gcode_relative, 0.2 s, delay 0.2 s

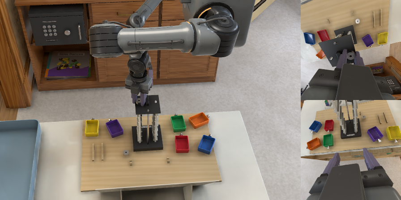R 244 -131 156, -5 71 -71, 100 7 0, 74. L 273 71 259, 0 0 -100, 90 -44 0, 26. Base. Camera 352 1223 1449, -8 -69 -72, -100 9 1

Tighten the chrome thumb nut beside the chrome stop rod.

T2 G91 G1 X0.0 Y0.0 Z0.0 A0.0 B0.0 C0.0 S40.5
